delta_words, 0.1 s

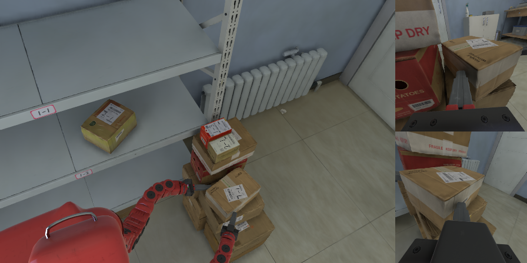R 300 1546 603, 32 30 90, 95 -9 -30, 0. L 174 1547 752, 94 28 18, 19 0 -98, 0. Camera 2189, 6 81 58, 100 -7 0

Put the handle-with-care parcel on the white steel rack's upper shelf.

R left 26 down 1 near 13 ccw 1 open 1 L left 17 down 1 near 20 cw 1
